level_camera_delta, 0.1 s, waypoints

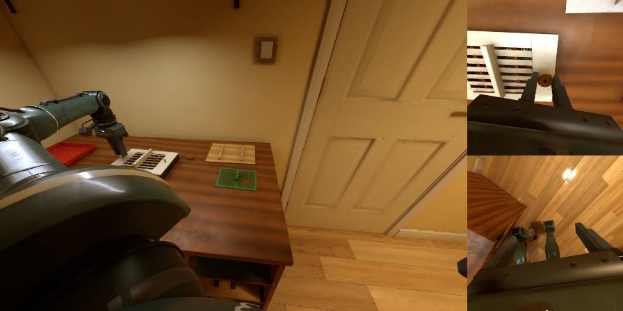R 365 246 48, 0 100 0, 71 0 -71, 110. L -466 349 539, 0 100 0, -94 0 34, 27. Base. Head 45 34. Camera 413, 0 56 83, 100 0 0

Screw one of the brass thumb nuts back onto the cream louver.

L500505500500500500494 B500500500 E498500
